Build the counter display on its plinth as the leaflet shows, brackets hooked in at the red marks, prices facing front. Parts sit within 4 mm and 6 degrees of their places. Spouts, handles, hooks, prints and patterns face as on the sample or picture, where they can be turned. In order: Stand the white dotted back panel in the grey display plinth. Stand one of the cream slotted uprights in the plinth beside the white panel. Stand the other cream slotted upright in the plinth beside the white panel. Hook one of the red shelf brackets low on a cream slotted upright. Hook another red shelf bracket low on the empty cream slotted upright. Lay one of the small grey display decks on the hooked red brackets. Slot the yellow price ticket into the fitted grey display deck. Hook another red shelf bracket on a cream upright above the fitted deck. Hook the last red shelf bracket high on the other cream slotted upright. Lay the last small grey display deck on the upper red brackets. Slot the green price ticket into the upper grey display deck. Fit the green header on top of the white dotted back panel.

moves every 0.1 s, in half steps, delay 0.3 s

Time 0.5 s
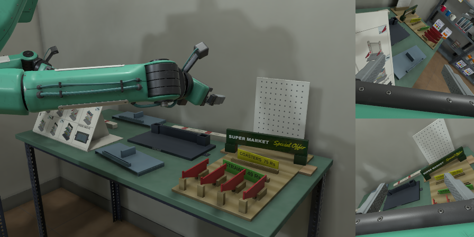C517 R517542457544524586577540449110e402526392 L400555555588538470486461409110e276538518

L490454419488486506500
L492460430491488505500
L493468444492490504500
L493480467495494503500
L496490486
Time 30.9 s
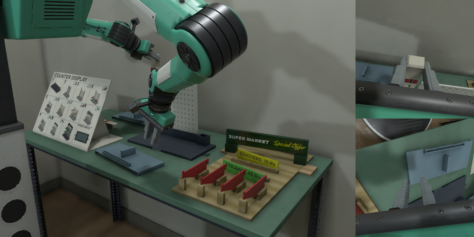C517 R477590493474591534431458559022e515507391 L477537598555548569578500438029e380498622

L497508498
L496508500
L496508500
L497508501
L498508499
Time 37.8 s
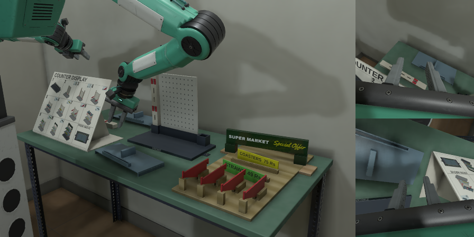C517 R440592544462590520411459517053e515510464 L395536616523550583596501473042e302503614

R511520600518466487500
R500516608520468486500
R489514610521468485500
R479514613521466485500
R471514611521466488500
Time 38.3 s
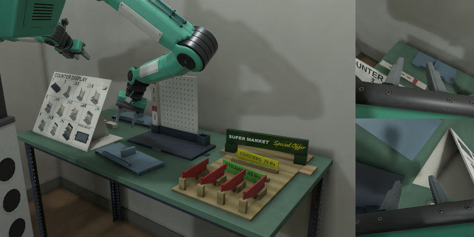C517 R444599568464590523407467483053e511520481 L396536616523550583596501473042e302503614

R463514607519468489500
R457514602519468489500
R450514596520466491500
R450514592519464492500
R449516585519466492500
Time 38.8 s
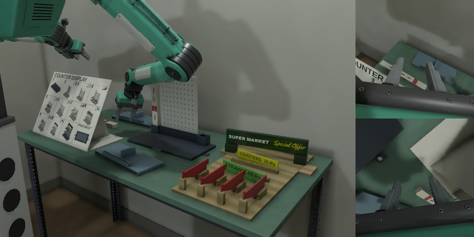C517 R436604597466589529414483451053e501530504 L396536616523550583596501473042e302503614

R450518575517468493500
R460516555514472495500
R472512537510478498500
R487506516506488498500
R495500503
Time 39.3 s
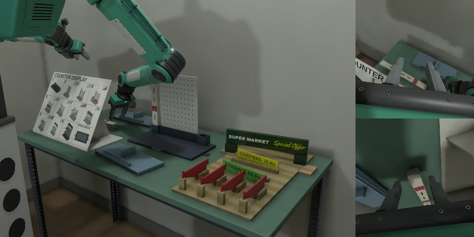C517 R423608618462587531432497426053e490534523 L395536616523550583596501473042e302503614

hold
hold
hold
hold
R492522503
R486544508
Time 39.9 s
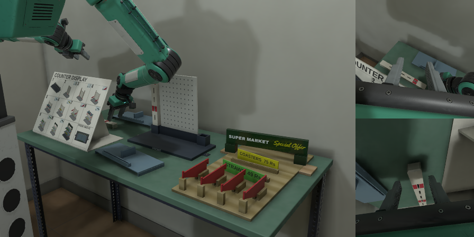C517 R422609620461586531436499423053e488534525 L395536616523550583596501473042e302503614

R481550508
R486538508
R491520504
R497506500
hold
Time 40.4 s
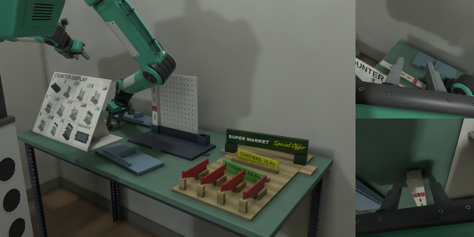C517 R419618622461586531436499423053e482537528 L395536616523550583596501473042e302503614

R500498497502500499460
R499498498502500499460
R499498498500500500460
R499498498501500502470
R502494496500500500500
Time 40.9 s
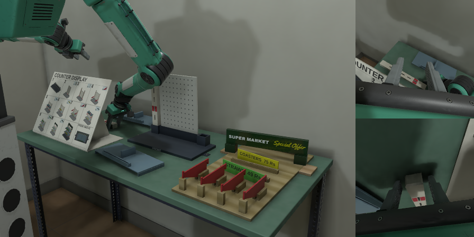C517 R419619622461586532436500423030e481537528 L395536616523550583596501473042e302503614

R519478489501498494500e523486498
R539460480501494487500
R559440466502492474500
R564426452503492469500
R569420444503492466500
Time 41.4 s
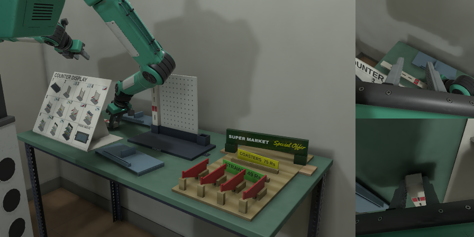C517 R423616620466589531438503422029e486534527 L395536616523550583596501473042e302503614

R566420444503492466500
R565422442503490466500
R565424440501488467500
R568426437501488467500
R569428434503488466500
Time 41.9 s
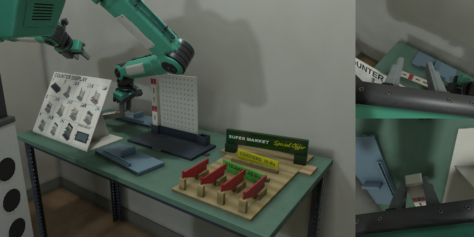C517 R442595605497596529450524417029e502525520 L395536616523550583596501473042e302503614

R569432432503486466500
R569436432501484467500
R571438431500484468500
R573440429500484468500
R572436432501482470500
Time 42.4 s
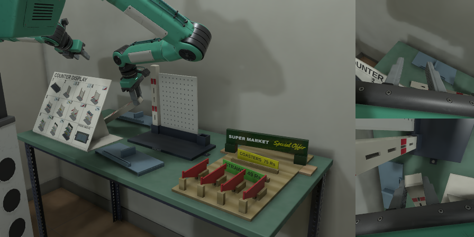C517 R459580590521593531468536412029e515512510 L396536616523550583596501473042e302503614

R570434433499482471500
R567430436500482473500e539426441
R566428437499482474500
R568426440499480474500
R568428440499480474500
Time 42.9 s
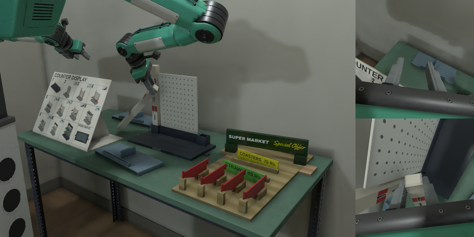C517 R478564573541585534494540409029e526496495 L396536616523550583596501473042e302503614

R572434439499478474500
R574442438498476472500
R575452443496474473500
R572462447496474473500
R573468454496474473500
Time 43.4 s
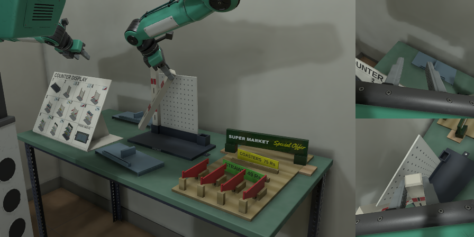C517 R498548558553574542521536409029e531473474 L396536616523550583596501473042e302503615

R569472459494474475500
R563474471493472476500
R558476481493472476500
R551476496494470475500
R542478512496470476500
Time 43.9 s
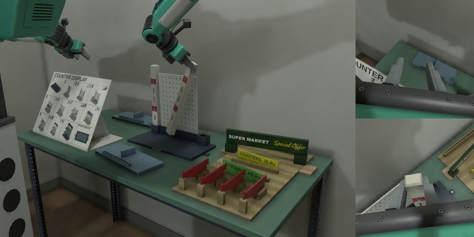C517 R517540547557564552550524417029e527450456 L396536616523550583596501473042e302503615

R526482530496472476500
R511488546495474479500
R493498546497478482500
R482504537500484486500
R484504519500492490500
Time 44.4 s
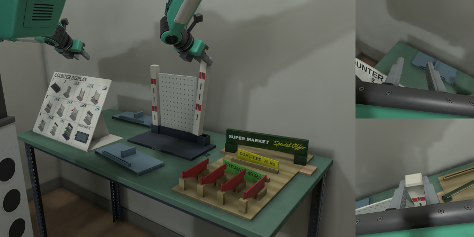C517 R527537552555554563573506432029e525445453 L396536616523550583596501473042e302503614

R489498505500496497500
hold
hold
hold
hold
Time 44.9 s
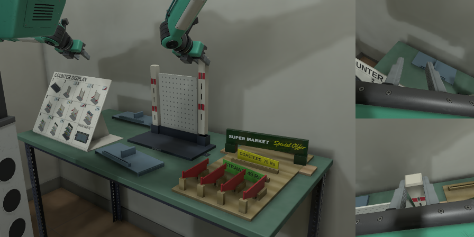C517 R525538557553551568578501438029e527449456 L396536616523550583596501473042e302503615

R499500498
R500502497500500497500
R500506497502500496500
R500506497
R498508497
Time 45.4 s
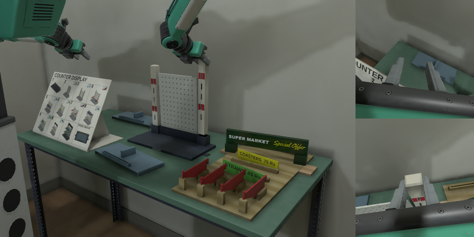C517 R525538557553551568578500438029e527449456 L396536616523550583596501473042e302503614

R498506497
R496508498
R499508498
R499508498
R499508498
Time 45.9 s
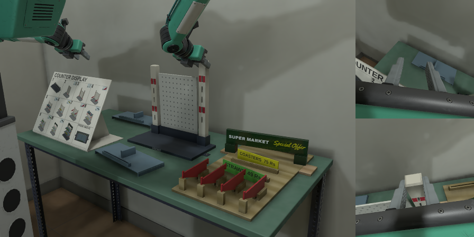C517 R525541557554550568578501438029e528451457 L396536616523550583596501473042e302503615

R498508497
R498508497
R499508498
R497508500
R497506500
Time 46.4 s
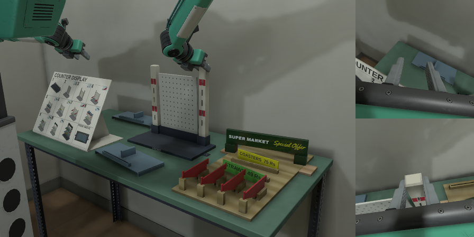C517 R525545557553550568578501438029e528454459 L396536616523550583596501473042e302503615

R498508497
R498508497
R498508497
R499506498
R499506498
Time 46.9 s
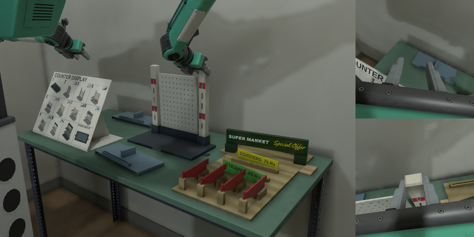C517 R525548557554550568578501438029e529456460 L396536616523550583596501473042e302503615

hold
hold
R499500498
hold
hold
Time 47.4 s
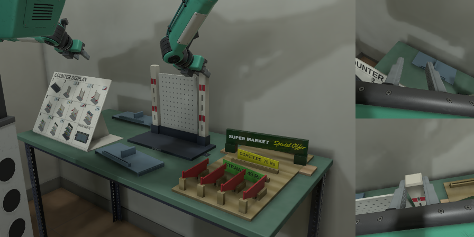C517 R525549557554550568578501438029e529457460 L395536616523550583596501473042e302503615

R499496498
hold
hold
R496496498
hold
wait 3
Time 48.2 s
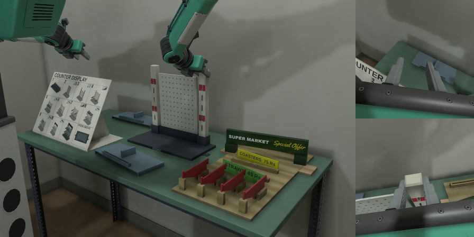C517 R525549557554550568578501438029e529457460 L396536616523550583596501473042e302503615

hold
R499496498500500500513
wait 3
R494494492
R487480475497500500500
R484478450496500501500
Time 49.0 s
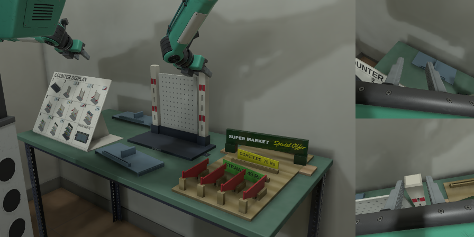C517 R525549557554550568578501438042e529457460 L396536616523550583596501473042e302503615

R485496420493500505500
R490524399490500507500
R496542390487500509500
R498554394485500510484
R499562401483500514500
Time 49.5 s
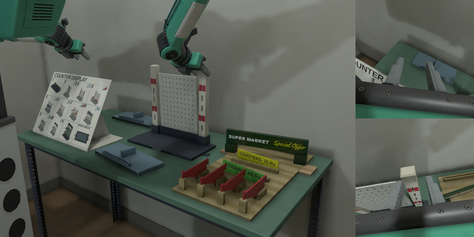C517 R523548542552555566578500438042e527447455 L395536616523550583596501473042e302503615

R499568405482500515500
R500570407480500514500
R499572408482500513500
R499570408484500512500
R499568405485500510500
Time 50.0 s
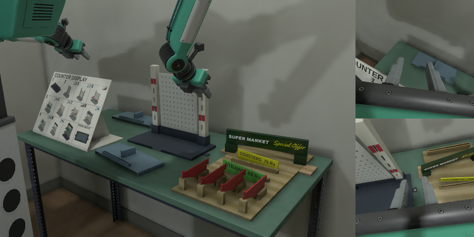C517 R523565516545569556578500438026e526443455 L396536616523550583596501473042e302503615

R501566404489500508500
R500564402490500507500
R501562404490502507500
R499560405492502506500
R500558407493500505500
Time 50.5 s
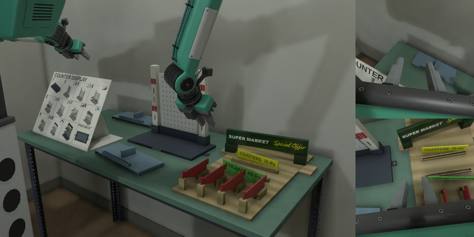C517 R523583492538579548579500438026e528450458 L396536616523550583596501473042e302503615

R502552416493500505500
R500544431493502505500
R498532452
R498514477498500501500
hold
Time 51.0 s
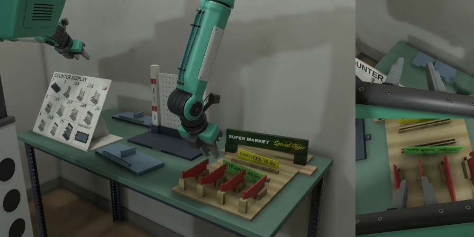C517 R524598470534584543578500438026e529462459 L396536616523550583596501473042e302503615

hold
hold
hold
hold
hold
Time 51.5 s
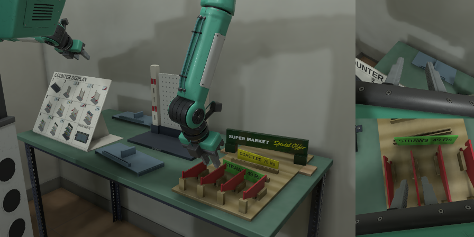C517 R524600467534584542578500438026e529465460 L396536616523550583596501473042e302503615

hold
hold
hold
R503528505
R511556512
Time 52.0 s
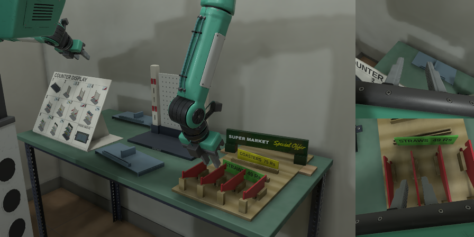C517 R524600467534584542578500438026e529465460 L396536616523550583596501473042e302503615

R510562515
R508550511
R503528505
hold
hold
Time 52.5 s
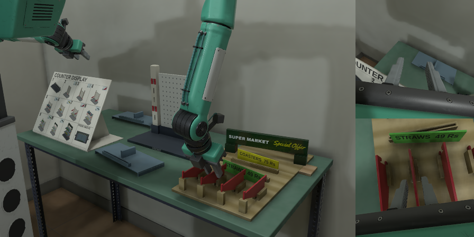C517 R526613470534584542578500438026e528475461 L396536616523550583596501473042e302503615

R497498500500500500474
hold
hold
hold
R497492500
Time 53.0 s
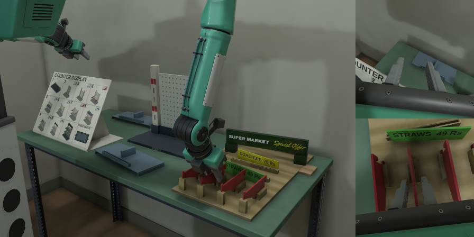C517 R526613470534584542578500438004e528476462 L396536616523550583596501473042e302503615

R498470504
R496444512
R492428540
R483426570
R482434586
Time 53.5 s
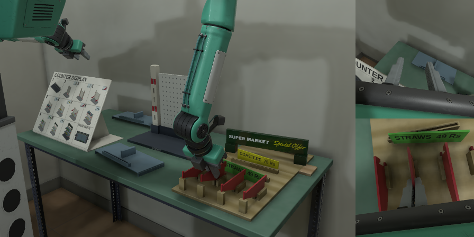C517 R527608471534584542578500437003e528471461 L396536616523550583596501473042e302503615

R479448595
R475468601502500499500
R472482603
R468496603
R467502606
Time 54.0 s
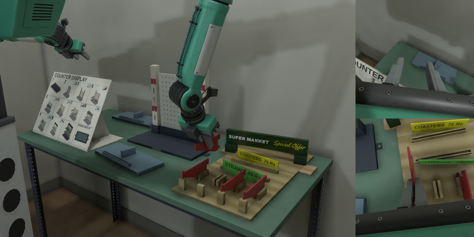C517 R522593493534584542578500437003e529457459 L396536616523550583596501473042e302503615

R467506606502500499500
R469506605
R469506602
R472504596e504548537
R480502580
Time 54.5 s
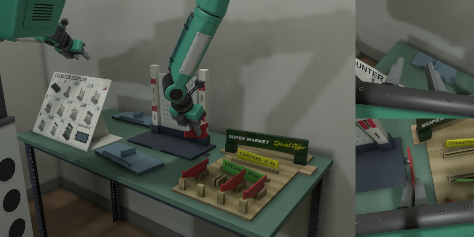C517 R515594521534584542578500437003e529467463 L396536616523550583596501473042e302503615

R488498562502498499500
R492500530
hold
hold
hold
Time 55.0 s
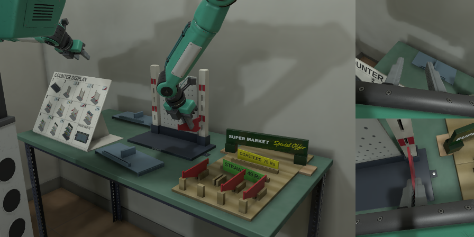C517 R510595539534584543579500438003e530476470 L396536616523550583596501473042e302503615

R500496500
R502498503
R505498507500502500500
R505498507
R506496508
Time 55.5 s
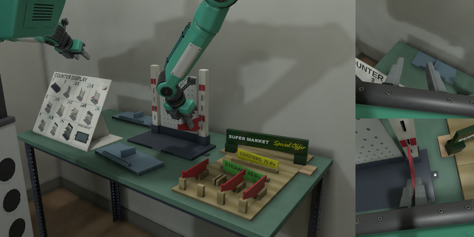C517 R511595540534584543579500438003e530476470 L396536616523550583596501473042e302503615

R506496508
R506496508
R505498507
R506498508
R506498508
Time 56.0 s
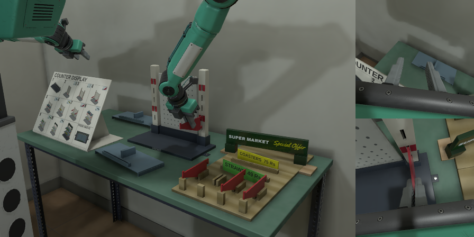C517 R513595542534584543578500437003e530477471 L396536616523550583596501473042e302503615

R505498507
R501502502498500504500
R497506500495500506500
R496510498
R498510497
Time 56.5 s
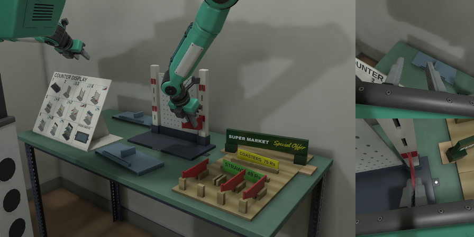C517 R514596544533584542578500438003e530477472 L396536616523550583596501473042e302503615

R499510498
R499504498502500496500
R496502498505500497500
R496502498503500498500
hold
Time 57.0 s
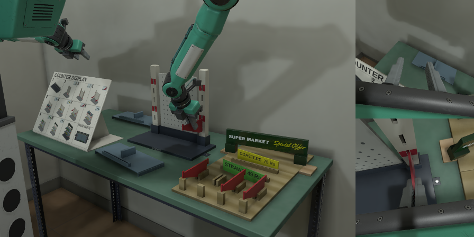C517 R514598544533584542578500437003e530478472 L395536616523550583596501473042e302503615

hold
R497500500498500501519
hold
hold
hold
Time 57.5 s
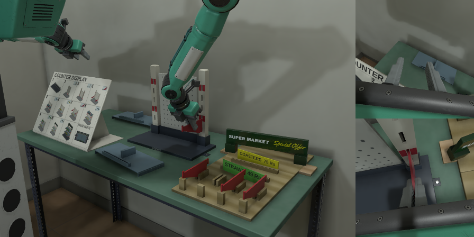C517 R514598544534583543578500437005e530479472 L396536616523550583596501473042e302503615

R498494497
R492470489
R486444476
R485436444
R485450413
